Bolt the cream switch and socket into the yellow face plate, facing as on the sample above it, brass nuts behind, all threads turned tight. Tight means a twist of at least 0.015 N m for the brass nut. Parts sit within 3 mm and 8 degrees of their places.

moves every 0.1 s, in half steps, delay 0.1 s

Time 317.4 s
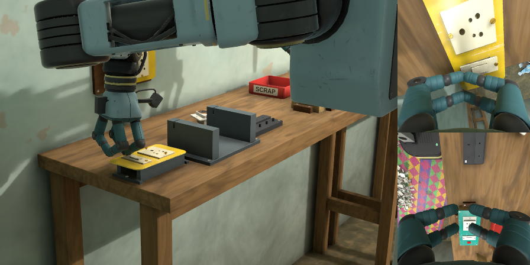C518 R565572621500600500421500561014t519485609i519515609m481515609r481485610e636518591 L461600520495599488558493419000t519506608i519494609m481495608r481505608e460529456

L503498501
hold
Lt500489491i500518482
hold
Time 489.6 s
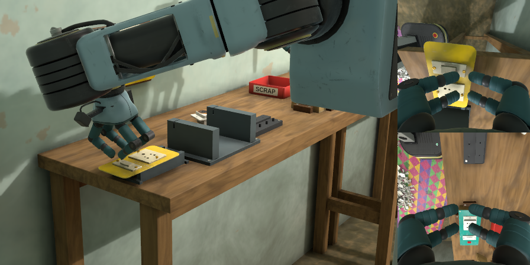C518 R565572621500600500421500561014t519485609i519515609m481515609r481485610e637518590 L463600523514598511406510532012t519514609i519486609m481486609r481514609e461539444

L481502502496352506500
L481502497494352507500
L482502493492352508500
L484502489493354503500
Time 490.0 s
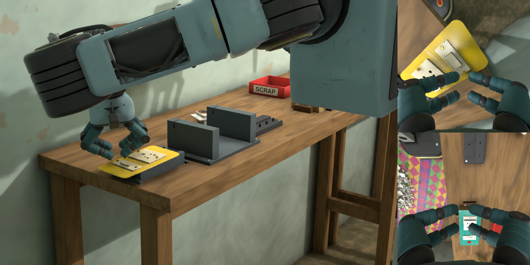C518 R565572621500600500421500561014t519485609i519515609m481515609r481485610e637518590 L459600523501599514408507462012t519514609i519486609m481486609r481514609e462541442

L485504487494358501500
L490508487497386499500e502506484
L496512491497420499500
L500510496499456498500
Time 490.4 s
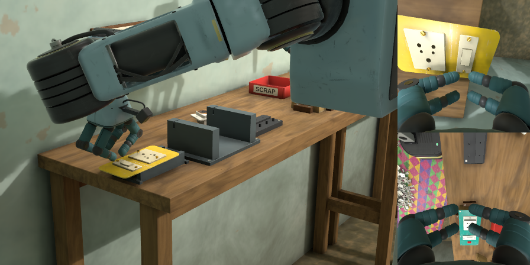C518 R565572621500600500421500561014t519485609i519515609m481515609r481485610e637518590 L456601521492599508461504408012t519514609i519486609m481486609r481514609e462542443

hold
hold
hold
L503502501
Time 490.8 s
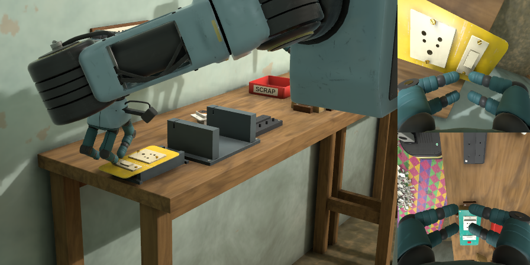C518 R565572621500600500421500561014t519485609i519515609m481515609r481485610e637518590 L457602520492599507469504405012t519514609i519486609m481486609r481514609e462543443

hold
hold
L503502501t500495500i500505500m500505500r500495500
L502502499
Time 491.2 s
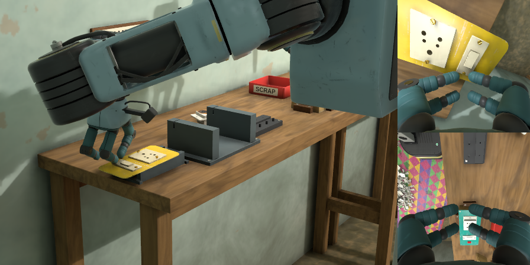C518 R565572621500600500421500561014t519485609i519515609m481515609r481485610e637518590 L456602520492599507469504405011t519514609i519486609m481486609r481514609e462543443

Lt500495500
Lt500495500i500505500m500505500r500495500
L503502501t500495500i500505500m500505500r500495500
Lm500505500r500495500
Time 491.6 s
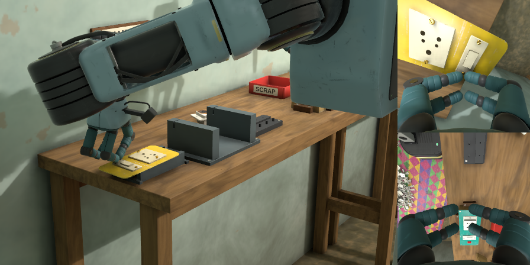C518 R565572621500600500421500561014t519485609i519515609m481515609r481485610e637518590 L456602520492599507469504405000t519507609i519492609m481492609r481508609e462543443

Lt500499499i500502499m500502499r500498499
Lt500494495i500509493m500509493r500491493
L503504503t500490492i500515488m500515487r500485487
Lt500488490i500517484m500517484r500483484
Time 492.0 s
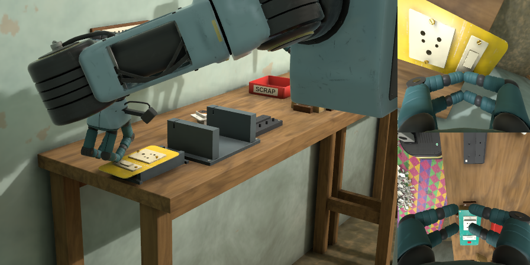C518 R565572621500600500421500561014t519485609i519515609m481515609r481485610e637518590 L456602520492599507469504405000t519505608i519494608m481495608r481505608e462543443

L506502504t500489491i500516485m500516485r500484485
hold
Li500516485
hold
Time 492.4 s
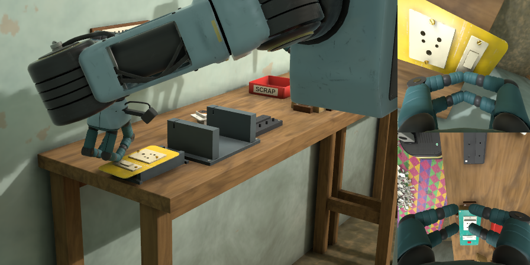C518 R565572621500600500421500561014t519485609i519515609m481515609r481485610e637518590 L457602520492599507469504405000t519505608i519494608m481495608r481505608e462543443

L506502504
hold
hold
hold
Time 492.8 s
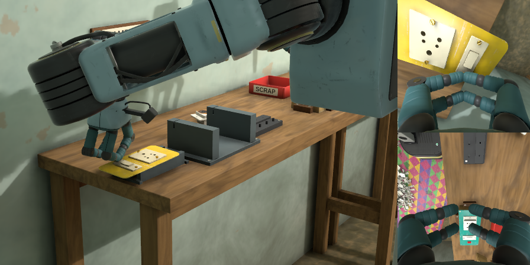C518 R565572621500600500421500561014t519485609i519515609m481515609r481485610e637518590 L457602520492599507469504405000t519505608i519494608m481495608r481505608e462543443

hold
hold
hold
L503502501t500491492i500514487m500513487r500487487
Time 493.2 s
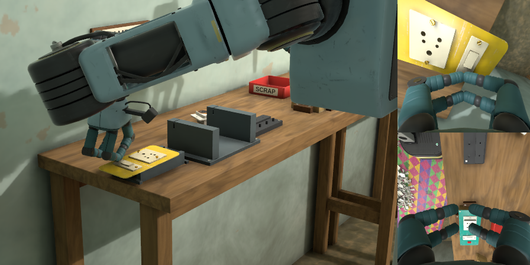C518 R565572621500600500421500561014t519485609i519515609m481515609r481485610e637518590 L457602520492599507469504405000t519505608i519495608m481495608r481505608e462543443

L502500499t500498497i500506494m500505494r500495494
L500496500t500506500i500495499m500494499r500506499
L500492500t500509501i500491501m500490501r500509501
hold
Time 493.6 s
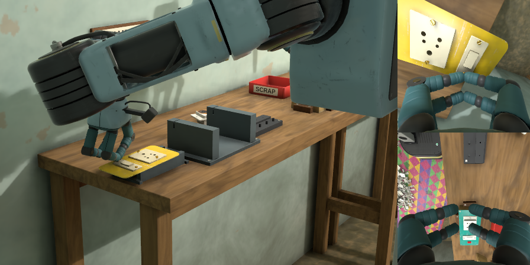C518 R565572621500600500421500561014t519485609i519515609m481515609r481485610e637518590 L456601520492599507469504405002t519510608i519492607m481491607r481509607e462543443

L502496499m500494502r500506502
hold
L503500501
hold
hold
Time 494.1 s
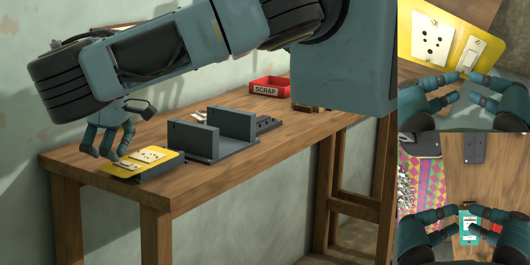C518 R565572621500600500421500561014t519485609i519515609m481515609r481485610e637518590 L456601520492599507469504405012t519514609i519486609m481486609r481514609e462542443

hold
L503506503
L503510503498500501500
L503510503
hold
L503504501
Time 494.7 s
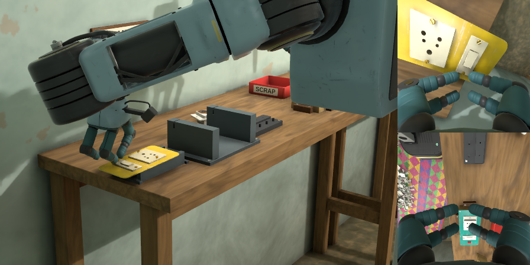C518 R565572621500600500421500561014t519485609i519515609m481515609r481485610e637518590 L456602520492599506469503405012t519514609i519486609m481486609r481514609e462543444

hold
hold
hold
hold
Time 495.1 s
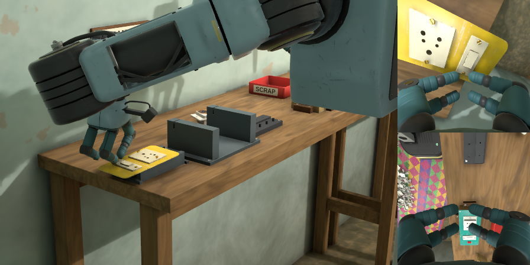C518 R565572621500600500421500561014t519485609i519515609m481515609r481485610e637518590 L456602520492599506469503405012t519514609i519486609m481486609r481514609e462543444

Lt500495500i500505500m500505500r500495500
hold
Lt500495500m500505500r500495500
Lt500495500i500505500m500505500r500495500
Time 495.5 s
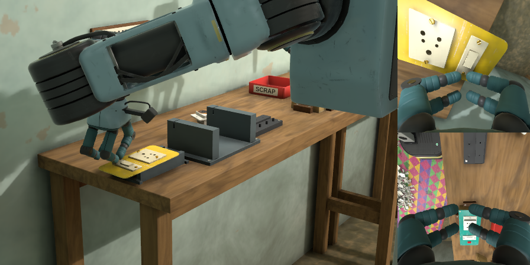C518 R565572621500600500421500561014t519485609i519515609m481515609r481485610e637518590 L456602520492599506469503405003t519509609i519490609m481490609r481510609e462543444

Lt500495500i500505500m500505500r500495500
Lm500505500r500495500
Lt500498499i500503498m500504498r500496498
Lt500495496i500508494m500508494r500492494
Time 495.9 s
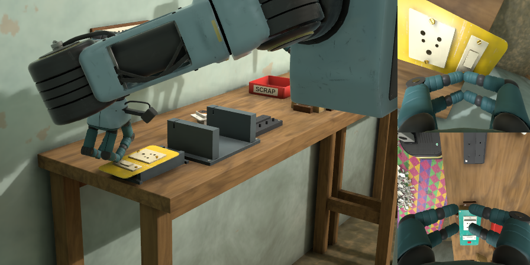C518 R565572621500600500421500561014t519485609i519515609m481515609r481485610e637518590 L456602520492599506469503405000t519506609i519493609m481494609r481506610e462543444

Lt500497498i500504497m500504496r500496496
Li500505497m500504497r500496497
Lt500497498m500504497r500495497
Li500506497m500505497
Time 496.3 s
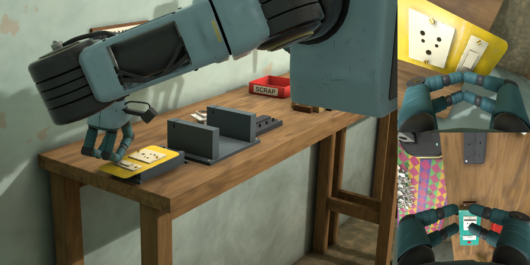C518 R565572621500600500421500561014t519485609i519515609m481515609r481485610e637518590 L456602520492599506469503405000t519506609i519494609m481494609r481506609e462543444

Lt500496497i500506496m500506496r500494496
Li500507495r500494495
Lt500495497m500507495r500493495
L503502503t500495496i500508494m500508494r500492494
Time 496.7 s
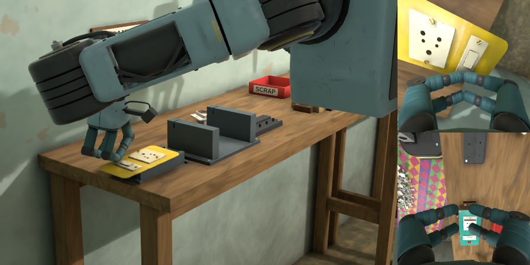C518 R565572621500600500421500561014t519485609i519515609m481515609r481485610e637518590 L456602520492599506469503405000t519506609i519494609m481494609r481506609e462543444

L504504505
hold
L504504505t500494496i500509493m500509493r500491493
Li500510492
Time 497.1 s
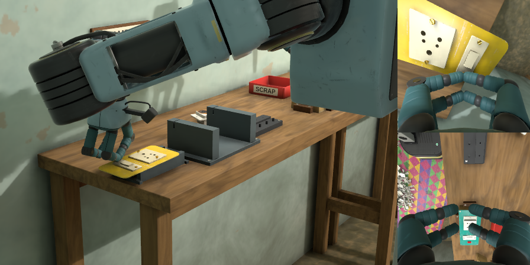C518 R565572621500600500421500561014t519485609i519515609m481515609r481485610e637518590 L457602520492599506469503405000t519505608i519494608m481495609r481505609e462543444

Lt500493495m500510492r500490492
Li500511492
Li500511491m500511491r500489491
Lt500492494i500512490
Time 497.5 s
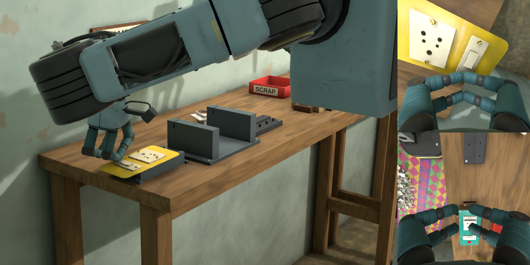C518 R565572621500600500421500561014t519485609i519515609m481515609r481485610e637518590 L457602520492599506469503405000t519505608i519494608m481495608r481505608e462543444

Lm500512490r500488490
Li500513489m500512489r500488489
Lt500491493m500513489r500487489
Li500514488m500513488r500487488
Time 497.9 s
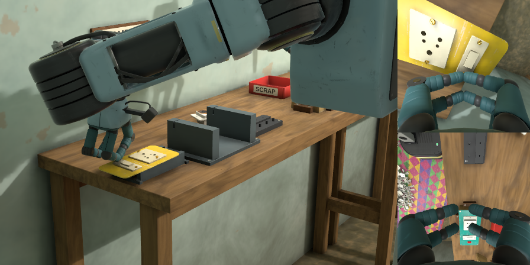C518 R565572621500600500421500561014t519485609i519515609m481515609r481485610e637518590 L457602520492599506469503405000t519505608i519494608m481495608r481505608e462543444

Lm500514488r500486488
Lt500490492i500515487m500514487r500486487
hold
Lt500490491i500515486m500515486r500485486
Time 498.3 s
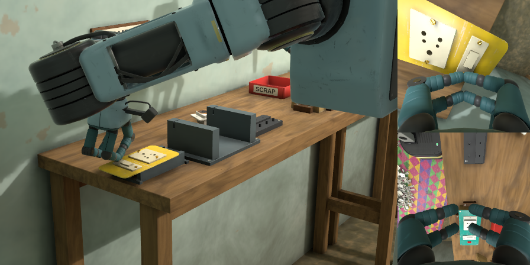C518 R565572621500600500421500561014t519485609i519515609m481515609r481485610e637518590 L457602520492599506469503405000t519505608i519495608m481495608r481505608e462543444

Lt500489491i500516486
hold
hold
hold
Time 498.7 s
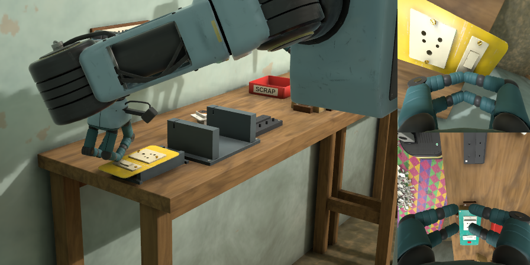C518 R565572621500600500421500561014t519485609i519515609m481515609r481485610e637518590 L456602520492599506469503405000t519505608i519495608m481495608r481505608e462543444

hold
L503502501i500515486
L502500499t500492493i500512489m500512489r500488489
L502496499t500500497i500503495m500503495r500497495
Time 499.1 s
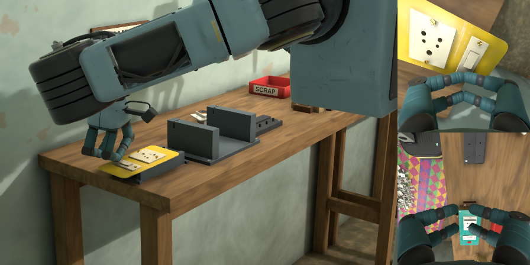C518 R565572621500600500421500561014t519485609i519515609m481515609r481485610e637518590 L456602520492599506469503405000t519505608i519495608m481495608r481505608e462543444

L502492499t500507500i500493500m500493500r500507500
L502492499t500509501i500490501m500491501r500509501
Li500491502
hold
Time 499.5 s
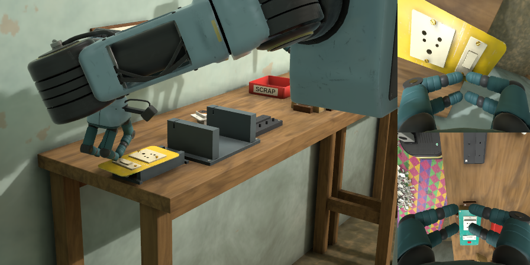C518 R565572621500600500421500561014t519485609i519515609m481515609r481485610e637518590 L456601520492599506469503405011t519514609i519487608m481487609r481513609e462542443

hold
hold
Lm500499500r500501500
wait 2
L500506504
L499510507
L499510507
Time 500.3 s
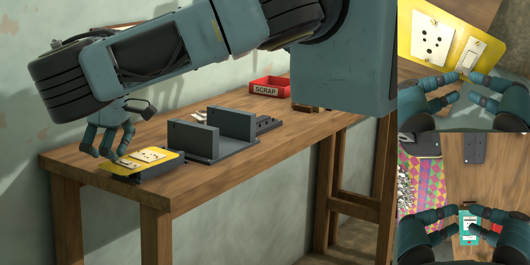C518 R565572621500600500421500561014t519485609i519515609m481515609r481485610e637518590 L456601520492599506469503405013t519515609i519485609m481486609r481515609e462543444

hold
L502506504
Lt500500501
L503506503501498502500
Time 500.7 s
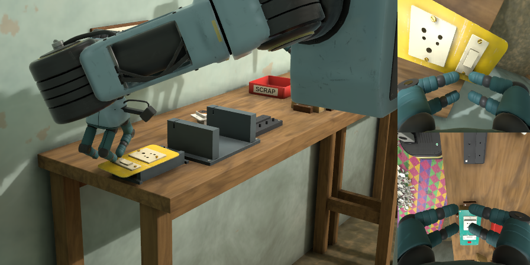C518 R565572621500600500421500561014t519485609i519515609m481515609r481485610e637518590 L456601521492599506469504405012t519514608i519486608m481486609r481515609e462543444

Li500499502
hold
L503506501500500500500i500498502
hold
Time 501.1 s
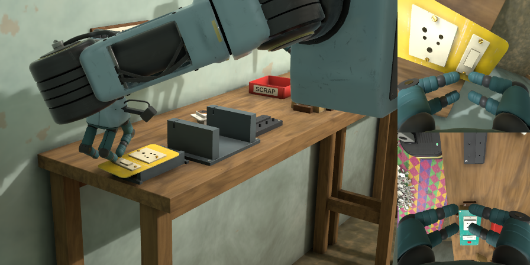C518 R565572621500600500421500561014t519485609i519515609m481515609r481485610e637518590 L456601521492599507470504405011t519514608i519487608m481486609r481515609e462543444

Lt500501502i500498503
Li500497503
hold
Lt500500502i500499503m500501500r500499500
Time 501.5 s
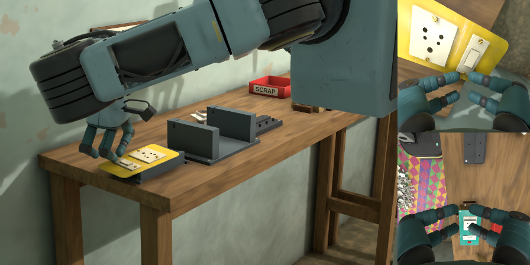C518 R565572621500600500421500561014t519485609i519515609m481515609r481485610e637518590 L456601521492599507469504405011t519514609i519486608m481486609r481515609e462543444

Lt500495501i500504501m500505500r500495500
Lt500495500
Lt500495500i500505500m500505500r500495500
Lt500495500i500505500m500505500r500495500
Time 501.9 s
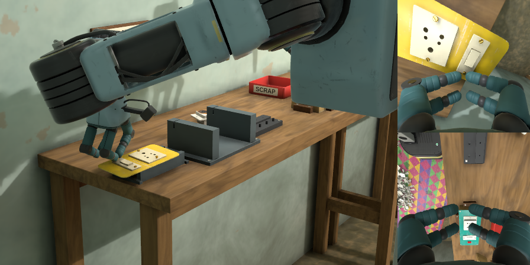C518 R565572621500600500421500561014t519485609i519515609m481515609r481485610e637518590 L456601521492599507469504405002t519508608i519490609m481490609r481510609e462543444

L502506499t500499500m500505500r500495500
Lt500501500i500505500m500505500r500495500
Lt500500501i500500501m500500499r500500499
Lt500497499i500502498m500503497r500497497
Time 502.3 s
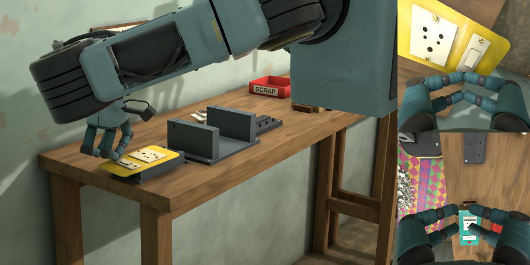C518 R565572621500600500421500561014t519485609i519515609m481515609r481485610e637518590 L456601521492599507470504405000t519508608i519494608m481493610r481507610e462543444

Li500501499
hold
Li500502499
hold
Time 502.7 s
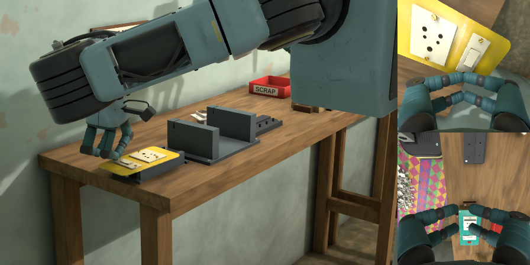C518 R565572621500600500421500561014t519485609i519515609m481515609r481485610e637518590 L456601521492599507470504405000t519505607i519493607m481494608r481506608e462543444

hold
hold
hold
hold
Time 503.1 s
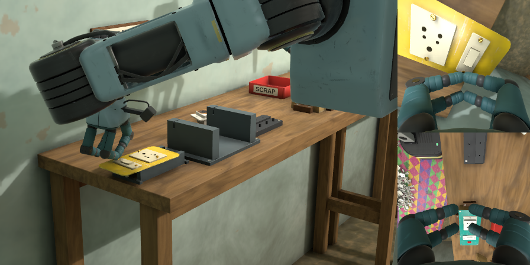C518 R565572621500600500421500561014t519485609i519515609m481515609r481485610e637518590 L456601521492599507469504405000t519505607i519493607m481494608r481506608e462543444

L505506502
hold
hold
hold
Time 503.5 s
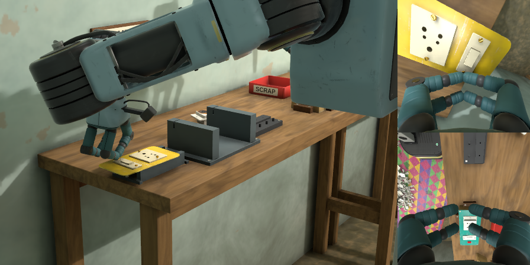C518 R565572621500600500421500561014t519485609i519515609m481515609r481485610e637518590 L456601521492599507469504405000t519505607i519493607m481494608r481506608e462543444

hold
hold
hold
hold
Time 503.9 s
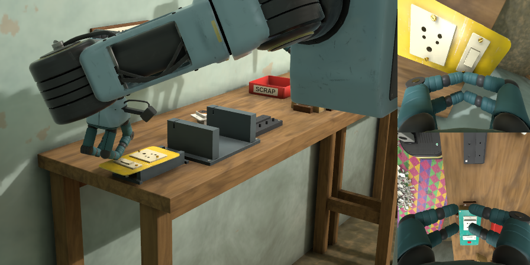C518 R565572621500600500421500561014t519485609i519515609m481515609r481485610e637518590 L456601521492599507469504405000t519505607i519493607m481494608r481506608e462543444

hold
hold
hold
hold
